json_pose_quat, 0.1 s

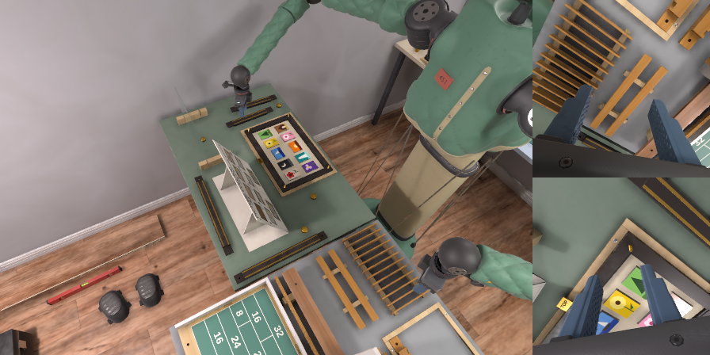R 632 -618 177, 0 1 -100, -62 -78 0, 39. L 503 408 334, 0 0 -100, 92 39 0, 58. Base. Camera 1039 434 1267, -25 -50 -83, -89 45 1
{"right": {"position": [0.632, -0.618, 0.177], "rotation": [0.002, -0.944, 0.331, 0.002], "gripper": 0.039}, "left": {"position": [0.503, 0.408, 0.334], "rotation": [0.001, -0.551, -0.835, 0.001], "gripper": 0.058}, "base": [0.000, 0.000, 0.000]}

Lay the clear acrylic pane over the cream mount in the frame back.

{"right": {"position": [0.685, -0.631, 0.206], "rotation": [-0.003, -0.909, 0.416, -0.001]}, "left": {"position": [0.504, 0.408, 0.333]}}
